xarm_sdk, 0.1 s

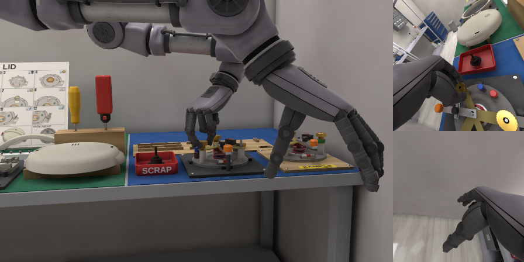R 623 -9 113, 0 0 -100, 100 0 0, 96, tips 15 -12 123, 26 105 124, 5 106 125, -16 106 122, -40 102 103. L 345 407 61, 0 1 -100, 58 82 0, 22, tips 15 -27 124, 22 -64 126, 5 -62 125, -12 -43 56, -28 -40 51. Base. Camera 627 -523 253, -30 94 -17, 95 30 -1
right.set_servo_cartesian([622.6, -8.5, 113.1, 180.0, 0.0, 90.0])
right.set_gripper_position(850)
right.move_thumb(15.0, -12.0, 123.1)
right.move_index(25.9, 105.4, 124.4)
right.move_middle(5.0, 106.3, 125.3)
right.move_ring(-16.1, 106.2, 121.7)
right.move_little(-39.7, 102.0, 103.2)
left.set_servo_cartesian([345.3, 406.6, 60.9, 179.8, -0.3, 144.7])
left.set_gripper_position(193)
left.move_thumb(14.8, -26.6, 124.3)
left.move_index(22.0, -64.3, 125.8)
left.move_middle(5.0, -62.4, 125.3)
left.move_ring(-11.8, -42.7, 55.9)
left.move_little(-27.8, -40.3, 51.2)
base.move(0.0, 0.0, 0.0)

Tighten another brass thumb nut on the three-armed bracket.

right.set_servo_cartesian([622.4, -8.3, 113.0, 180.0, 0.0, 90.0])
left.set_servo_cartesian([344.3, 406.8, 59.8, 179.9, 0.0, 161.6])
left.set_gripper_position(212)
left.move_thumb(14.8, -25.0, 124.3)
left.move_index(22.0, -65.8, 125.8)
left.move_middle(5.0, -63.9, 125.3)
left.move_ring(-11.7, -42.8, 55.8)
left.move_little(-27.4, -39.5, 50.8)
base.move(-0.1, 0.0, 0.0)
